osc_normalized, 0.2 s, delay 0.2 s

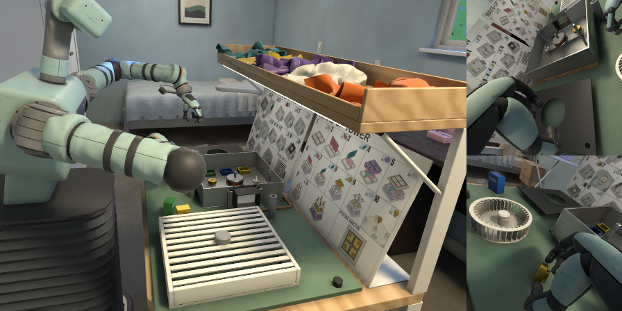R 374 41 25, -20 35 -92, 87 50 0, 21, tips 13 16 90, 13 63 92, 5 37 62. L 498 285 145, 1 0 -100, -64 77 0, 19, tips 14 -17 90, 14 -61 92, 5 -36 62. Base. Camera 296 -978 521, 27 89 -37, 96 -27 4

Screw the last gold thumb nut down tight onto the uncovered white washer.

[0.006, -0.011, 0.005, -0.319, -0.177, -0.001, 0.48, 0.000, 0.000, 0.000, 0.000, 0.000, 0.000, 0.000, 0.000, 0.000, 0.000, 0.000, 0.000, 0.000, 0.000, 0.000, 0.52, 0.000, 0.000, 0.000, 0.000, 0.000, 0.000, 0.000, 0.000, 0.000, 0.000, 0.000, 0.000]
